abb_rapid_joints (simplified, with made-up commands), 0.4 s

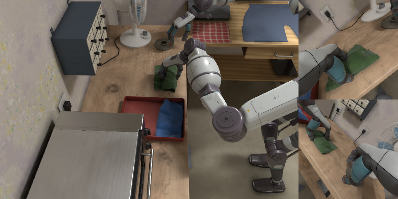R joints 71 79 -55 114 67 -37 14, 686 -381 905, 16 7 -99, 89 42 17, 54, tips 21 21 153, 30 95 154, 6 96 154. L joints 88 20 -76 102 29 -85 68, 716 -118 841, -1 1 -100, -99 14 1, 39, tips 22 -28 153, 30 -87 154, 6 -88 154. Torso joints 436. Base. Camera 700 984 1855, 9 -67 -74, -100 -9 -4
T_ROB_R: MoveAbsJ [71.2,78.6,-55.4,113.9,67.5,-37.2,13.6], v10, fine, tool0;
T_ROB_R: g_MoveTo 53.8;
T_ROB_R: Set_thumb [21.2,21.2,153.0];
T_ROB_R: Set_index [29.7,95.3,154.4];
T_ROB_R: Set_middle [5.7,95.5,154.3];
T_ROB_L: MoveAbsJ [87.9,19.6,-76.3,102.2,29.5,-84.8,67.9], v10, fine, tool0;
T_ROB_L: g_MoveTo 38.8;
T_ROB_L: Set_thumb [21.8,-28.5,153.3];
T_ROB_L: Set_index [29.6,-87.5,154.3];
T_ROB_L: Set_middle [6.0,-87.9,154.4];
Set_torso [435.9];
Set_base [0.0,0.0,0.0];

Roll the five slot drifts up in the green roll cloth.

T_ROB_R: MoveAbsJ [71.2,78.6,-55.4,113.9,67.6,-37.2,13.6], v10, fine, tool0;
T_ROB_R: g_MoveTo 54.1;
T_ROB_R: Set_thumb [21.3,20.9,153.0];
T_ROB_R: Set_index [29.7,95.4,154.4];
T_ROB_R: Set_middle [5.7,95.6,154.2];
T_ROB_L: MoveAbsJ [89.1,21.3,-76.3,99.8,35.1,-74.6,54.6], v40, fine, tool0;
T_ROB_L: g_MoveTo 24.0;
T_ROB_L: Set_thumb [22.6,-41.1,151.0];
T_ROB_L: Set_index [29.6,-79.6,152.8];
T_ROB_L: Set_middle [6.1,-84.1,152.9];
Set_base [-0.1,0.0,0.0];
